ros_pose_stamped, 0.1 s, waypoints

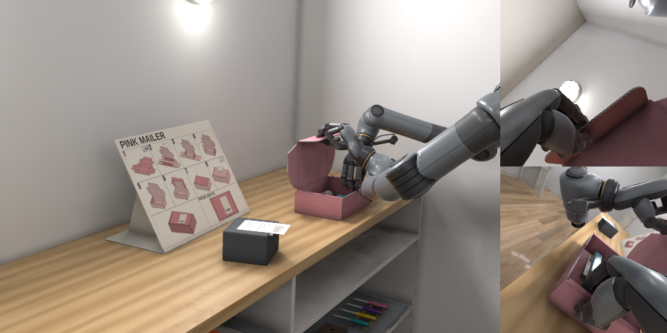R 588 -133 899, 1 8 -100, 0 100 8, 4, tips 17 35 123, 24 55 125, 6 56 124, -13 56 120. L 654 -2 1067, 98 0 -17, -17 1 -98, 0, tips 17 -41 123, 24 -55 124, 6 -55 125, -14 -43 56. Base. Camera -142 1747 1406, 50 -84 -22, -85 -52 2
right_pose: {position: {x: 0.5881, y: -0.1327, z: 0.8990}, orientation: {x: -0.001, y: 0.999, z: 0.038, w: 0.005}}
right_gripper: {position: 0.0041}
right_thumb: {thumb_x: 0.0167, thumb_y: 0.0352, thumb_z: 0.1231}
right_index: {index_x: 0.0242, index_y: 0.0554, index_z: 0.1245}
right_middle: {middle_x: 0.0056, middle_y: 0.0561, middle_z: 0.1242}
right_ring: {ring_x: -0.0134, ring_y: 0.0563, ring_z: 0.1205}
left_pose: {position: {x: 0.6539, y: -0.0019, z: 1.0674}, orientation: {x: -0.540, y: 0.543, z: -0.452, w: 0.457}}
left_gripper: {position: 0.0000}
left_thumb: {thumb_x: 0.0168, thumb_y: -0.0413, thumb_z: 0.1230}
left_index: {index_x: 0.0243, index_y: -0.0553, index_z: 0.1239}
left_middle: {middle_x: 0.0056, middle_y: -0.0551, middle_z: 0.1250}
left_ring: {ring_x: -0.0136, ring_y: -0.0431, ring_z: 0.0561}
base: {forward: 0.0000, left: 0.0000, turn_left: 0.000}

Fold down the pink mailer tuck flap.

right_pose: {position: {x: 0.5880, y: -0.1333, z: 0.8952}, orientation: {x: 0.000, y: 0.999, z: 0.038, w: 0.002}}
right_gripper: {position: 0.0000}
right_thumb: {thumb_x: 0.0198, thumb_y: 0.0567, thumb_z: 0.1146}
right_index: {index_x: 0.0233, index_y: 0.0436, index_z: 0.1198}
right_middle: {middle_x: 0.0056, middle_y: 0.0503, middle_z: 0.1217}
right_ring: {ring_x: -0.0134, ring_y: 0.0527, ring_z: 0.1191}
left_pose: {position: {x: 0.6620, y: -0.0012, z: 1.0531}, orientation: {x: -0.538, y: 0.539, z: -0.456, w: 0.461}}
left_gripper: {position: 0.0009}
left_thumb: {thumb_x: 0.0198, thumb_y: -0.0593, thumb_z: 0.1155}
left_index: {index_x: 0.0233, index_y: -0.0443, index_z: 0.1193}
left_middle: {middle_x: 0.0056, middle_y: -0.0398, middle_z: 0.1175}
left_ring: {ring_x: -0.0134, ring_y: -0.0432, ring_z: 0.0562}
base: {forward: -0.0001, left: 0.0000, turn_left: 0.000}
